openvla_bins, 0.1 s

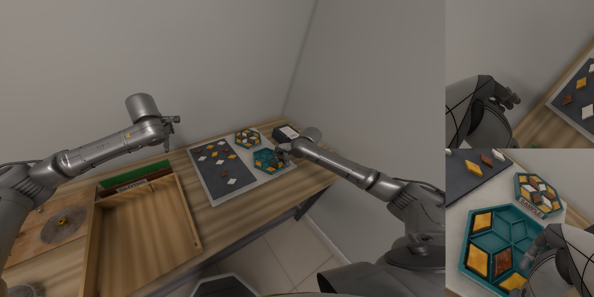R 314 79 808, 8 82 56, -42 -48 77, 18, tips 16 26 122, 17 74 124, 7 47 76, -11 44 68. L -230 -38 645, 0 72 69, 18 68 -71, 104, tips 9 10 133, 25 -112 135, 6 -113 135, -11 -113 131. Camera 658, 0 -72 -69

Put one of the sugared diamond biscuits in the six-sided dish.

119 128 123 130 123 126 51 128 128 128 128 128 128 128 128 128 128 128 128 128 128 128 128 128 128 255 128 128 128 128 128 128 128 128 128 128 128 128
